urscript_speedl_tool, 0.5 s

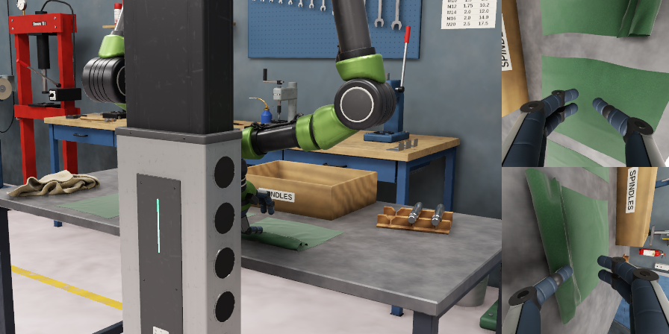R 30 400 1531, 47 62 62, 37 -78 50, 36, tips 0 -28 145, 12 26 146, -12 26 146. L -124 371 1707, 20 94 28, -57 34 -75, 20, tips 0 19 146, 12 -18 147, -12 -18 146. Base. Camera 458, 0 17 99, 100 0 0

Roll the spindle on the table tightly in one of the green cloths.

speedl(in_tool([-0.013, -0.012, 0.005, 0.54, -0.07, -0.05]), a=5) # right
rq_move(164) # right
set_thumb([0.000, 0.021, 0.000]) # right
set_index([0.000, 0.000, 0.000]) # right
set_middle([0.000, 0.000, 0.000]) # right
speedl(in_tool([0.000, 0.000, 0.000, 0.00, 0.00, 0.00]), a=5) # left
rq_move(214) # left
set_thumb([0.000, 0.000, 0.000]) # left
set_index([0.000, 0.000, 0.000]) # left
set_middle([0.000, 0.000, 0.000]) # left
set_base([0.000, 0.000, 0.000])
